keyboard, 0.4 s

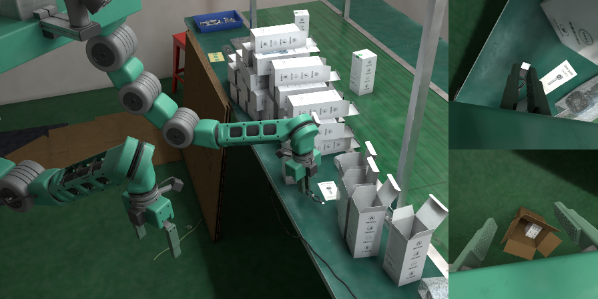R -200 856 843, 7 100 1, 78 -5 -62, 104. L 200 1065 1249, 8 100 4, 77 -9 63, 13. Base. Camera 1096, -3 58 81, 100 5 0

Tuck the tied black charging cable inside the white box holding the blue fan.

L> a21 r33 w13 i10 e11 l4 x13
